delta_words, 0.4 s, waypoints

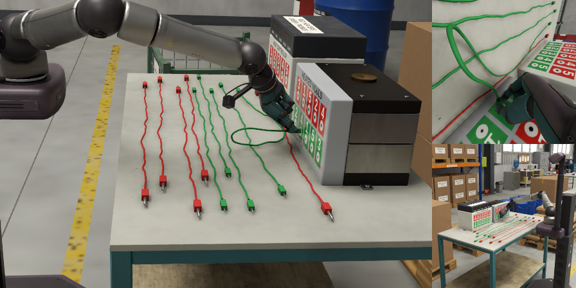R 215 517 1498, 73 67 -13, -16 34 93, 0, tips 17 37 124, 17 57 126, 6 45 63, -10 43 56, -22 42 51. Base. Camera 574, 2 36 93, 100 -5 0

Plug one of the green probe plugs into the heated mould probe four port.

R right 1 tipaway 0 open 12t499489500i499511499m500499505r500498503l501498502 B500500500
